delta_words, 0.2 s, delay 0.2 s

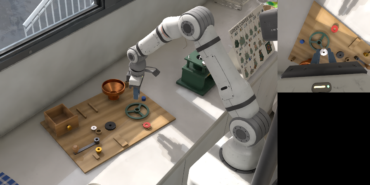R 10 1091 1312, 0 100 -1, -21 -1 -98, 25. Base. Camera 1233, 1 64 77, 100 -2 0

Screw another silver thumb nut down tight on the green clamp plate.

R right 71 up 37 away 70 ccw 27 close 24 B500500500
